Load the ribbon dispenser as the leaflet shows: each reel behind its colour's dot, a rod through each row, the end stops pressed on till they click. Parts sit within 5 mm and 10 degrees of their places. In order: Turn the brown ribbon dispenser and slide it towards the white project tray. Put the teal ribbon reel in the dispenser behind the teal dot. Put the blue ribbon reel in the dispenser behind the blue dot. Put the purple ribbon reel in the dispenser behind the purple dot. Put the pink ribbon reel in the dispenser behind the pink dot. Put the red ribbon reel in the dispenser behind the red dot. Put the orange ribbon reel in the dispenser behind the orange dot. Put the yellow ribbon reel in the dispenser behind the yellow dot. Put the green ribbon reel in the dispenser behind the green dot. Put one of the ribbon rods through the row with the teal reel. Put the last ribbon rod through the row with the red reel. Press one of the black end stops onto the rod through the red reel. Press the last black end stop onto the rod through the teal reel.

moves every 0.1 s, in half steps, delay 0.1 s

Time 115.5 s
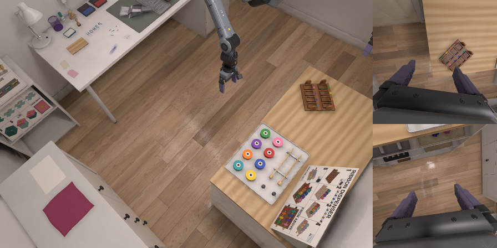C564 R529810461502599483429489430094e502690521 L720788490498599487414492450094e700698574

hold
R500496500 L500496500
R500484500e500484500 L500484500e500484500
R500468500e500466500 L500468500e500466500
R501454498e501456503 L501454498e500456500
R500450500e501454506 L500450500e499456502
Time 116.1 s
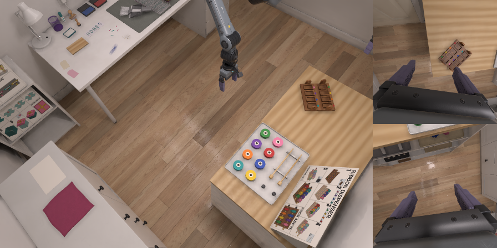C564 R529805461502599483429489430094e502686522 L721783490498599487414492450094e700694574

R500456500e501458503 L500454500e499458502
R500460500e500460500 L500460500e500460500
R500460500e500460500 L499460502e500460500
R500460500e500460500 L498460499e500460500
R500462500e498462499 L500462500e500460500
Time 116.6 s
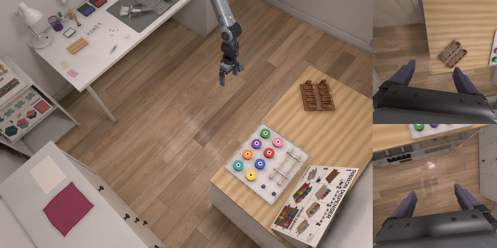C564 R529792461502599483429489430094e502674522 L720771490498599487414492450094e699682574

R500464500e499462497 L500464500e501462498
R500470500e500466493 L500472500e503466499
R500484500e499478494 L500484500e501478498
hold
hold
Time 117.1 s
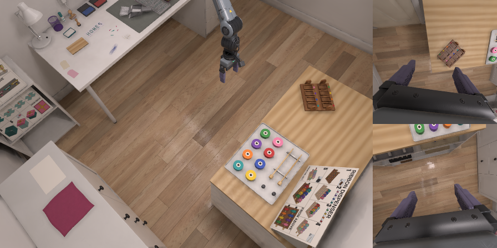C564 R529785461502599483429489430094e502665521 L720763490498599487414492450094e700673574

hold
hold
hold
B501498499
L500500500 B502494498
B503489497
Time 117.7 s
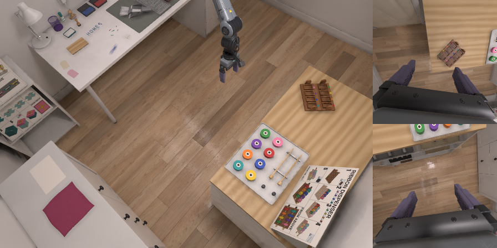C564 R528785461502599483429490431094e502665521 L720763490498599487414492450094e700673573

B505484495
B507478493
B509473492
B510468490
B511464488
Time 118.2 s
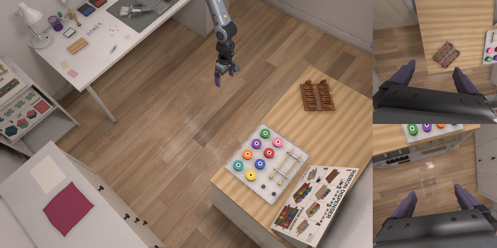C564 R521785453502599483427489432094e495665514 L713763478498599487413492452094e694673562

B512459487
B514455486
B515451485
B516448484
B517444483
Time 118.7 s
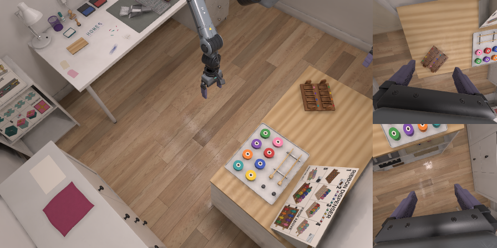C564 R502785436501599483424489436094e480665498 L696763451497599487410492456094e681673535

B518441481
B519439480
B519437480
B520434480
B520433479
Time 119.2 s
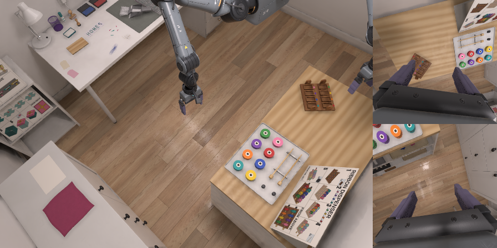C564 R475785413500599483419489442094e457665476 L669763414496599487407492463094e661673499

B520432479
B521431478
B521430478
B521431478
B521432479
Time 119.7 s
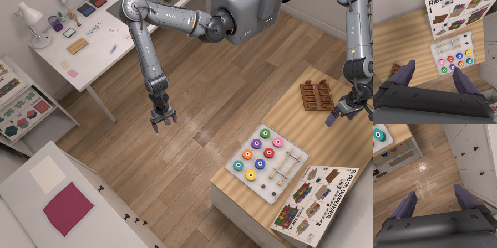C564 R441785389498599483415489449094e429665454 L635763373495599488405492471094e634673459

B520432479
B520433479
B519435480
B519438481
B518440481
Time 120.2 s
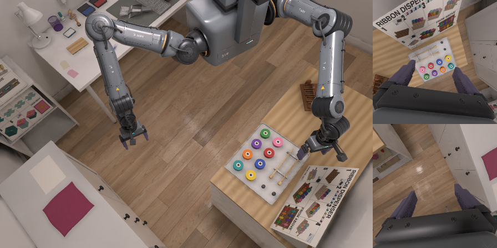C564 R406785368497599483411489456094e399665434 L598763337494599488403492479094e604673423

B518443482
B517446483
B515450484
B514454485
B513458487
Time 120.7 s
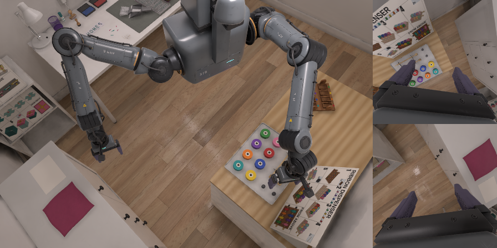C564 R376785353496599483408489462094e374665419 L565763309494599489401492485094e577673394

B512462488
B510466489
B509471491
B508476493
B506481494
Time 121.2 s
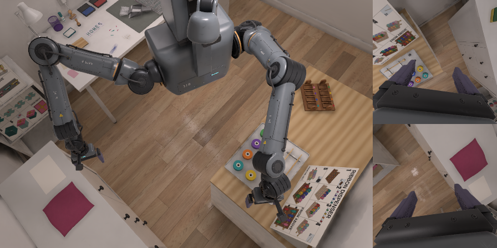C564 R356785345495599484407489466094e356665411 L543763292493599489401492490094e558673377

B504487495
B503492497
hold
hold
hold
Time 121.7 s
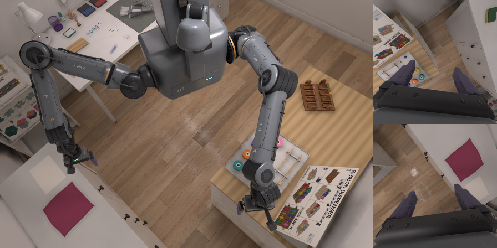C564 R349785342495599484406489467094e351665408 L535763287493599489401492491094e552673371

hold
hold
L502502501501500503488
L506506506
L516514515502502511500e543512504
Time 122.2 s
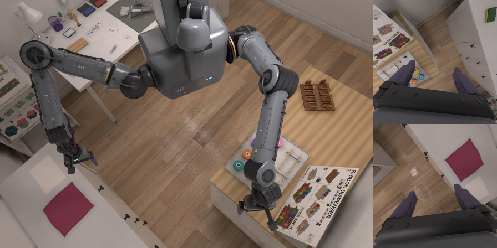C564 R349785342495599484406489467094e351665408 L536764287492599489401491491094e553673371

L526522526505504522500e574524508
L540532538507506529500e597536516
L545538544507506533500e604546523
L550542547505506537500
L553542551505506537500
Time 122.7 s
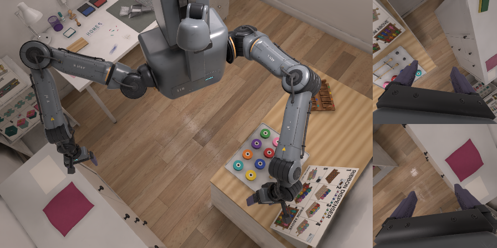C564 R349785342495599484406489467094e351665408 L545772296468595495405468495082e573680375

L555542555504508538500
L557544559501506539500
L559546563498504537500
L561546564496504536500
L562546567494504532500
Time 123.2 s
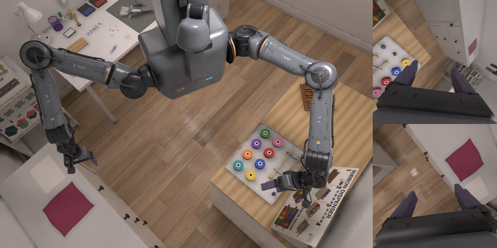C564 R349785342495599484406489467094e351665408 L561784313437578498422437500082e597694387

L563546568490502529500
L562544569487502527500
L561544571484500525500
L559544570481498521500
L560544573481496518500
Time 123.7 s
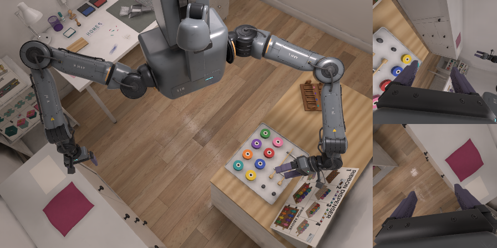C564 R349785342495599484406489467094e351665408 L578796332419558490442419510082e612708405

L560542573479496517500
L561542575478496515500
L558540576476494511500
L558540576476492508500
L558540579477492506500
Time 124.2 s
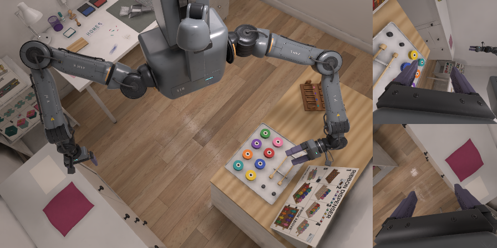C564 R349785342495599484406489467094e351665408 L595808353413543476452416526082e619720424

L557538580477492506500
L555538581476490504500
L555538581478490500500
L556536582481490497500
L555536584482488495500
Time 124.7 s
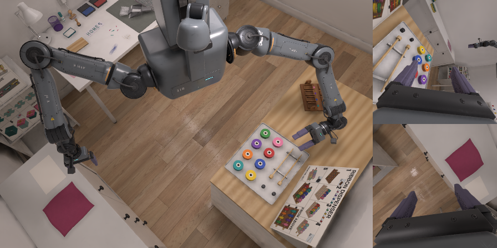C564 R349785342495599484406489467094e351665408 L611819375414533460451422540082e620731441

L553536587484488492500
L553536587483488489500
L554534585485486486500
L552534589491486485500
L551532591493486481500
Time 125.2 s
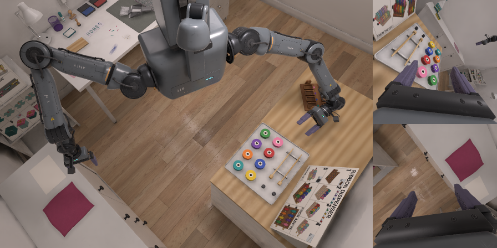C564 R349785342495599484406489467094e351665408 L626828400424535446439434544082e617740456

L549534589495484478500
L550534592500484474500
L550530592504484472500
L551524591505482470500
L549522589508482469500
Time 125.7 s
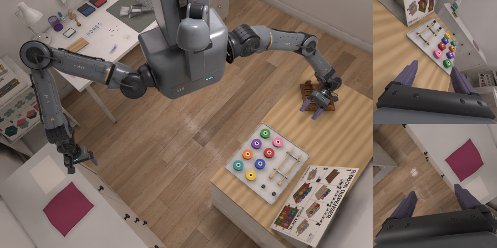C564 R349785342495599484406489467094e351665408 L640837425443551435419452534082e613742470

L544518586512484467500
L543514581514484468500
L541512577515484469500
L537516575515486469500
L537520572515486469500
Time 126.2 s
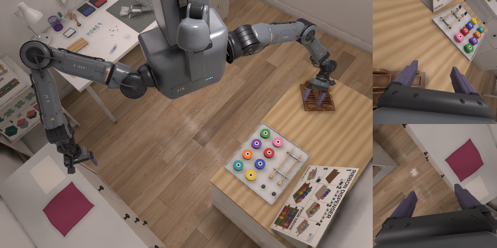C564 R349785342495599484406489467094e351665408 L652841448472572436404476516082e612734481

L533524570517486470500
L527524561515488474500
L524520547511492479500
L515514529508494488500
L506506513503496495500
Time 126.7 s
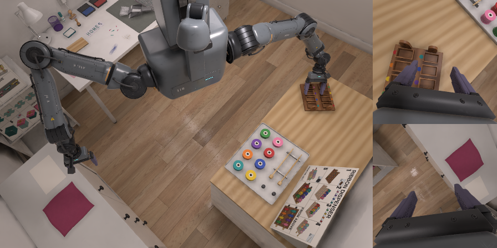C564 R349785342495599484406489467094e351665408 L660847464496583445400499504082e612730485

L502502504
L500502500501500498500
hold
hold
hold
L500508500
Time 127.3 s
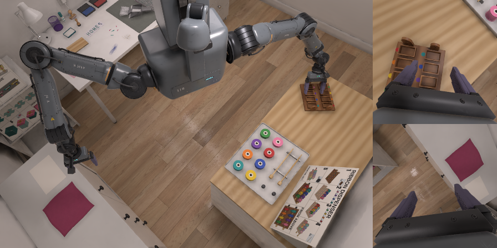C564 R349785342495599484406489467094e351665408 L660848465499584446400500503082e612730485

L498522499
L494544498501502503500
L494560501
L496560499
L498548499500500500460
